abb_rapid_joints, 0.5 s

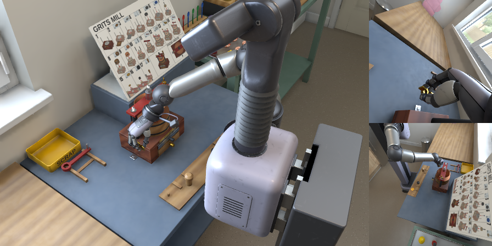R joints 90 73 64 109 -81 -31 -29, 455 -197 881, 2 0 -100, 59 80 1, 8, tips 13 26 105, 20 46 106, 5 47 105, -9 36 47. Torso joints 817. Base. Camera -55 506 1795, 32 -65 -69, -90 -44 -1
MoveAbsJ [90.5,73.2,64.5,108.8,-80.6,-31.0,-28.8], vmax, fine, tool0;
g_MoveTo 7.9;
Set_thumb [12.8,26.2,104.9];
Set_index [20.3,46.4,105.5];
Set_middle [4.9,47.0,105.2];
Set_ring [-9.1,36.0,46.9];
Set_torso [816.8];
Set_base [0.0,0.0,0.0];

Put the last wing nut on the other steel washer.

MoveAbsJ [103.4,75.9,72.1,103.9,-70.7,-48.9,-31.0], vmax, fine, tool0;
g_MoveTo 0.0;
Set_thumb [13.9,37.7,101.4];
Set_index [18.7,39.3,102.5];
Set_middle [4.8,42.6,103.1];
Set_ring [-9.1,36.0,46.8];
Set_base [0.0,0.1,0.0];
